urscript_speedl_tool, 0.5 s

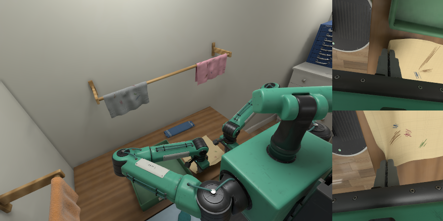R 268 873 660, -1 100 1, -46 -2 89, 2. L 84 873 561, 0 100 2, -46 -2 89, 2. Base. Camera 1730, -8 60 80, 99 13 0

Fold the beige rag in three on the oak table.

speedl(in_tool([0.000, -0.002, 0.006, 0.02, 0.00, 0.00]), a=5) # right
rq_move(247) # right
speedl(in_tool([0.000, -0.002, 0.005, 0.02, 0.00, 0.00]), a=5) # left
rq_move(246) # left
set_base([0.000, 0.000, 0.000])
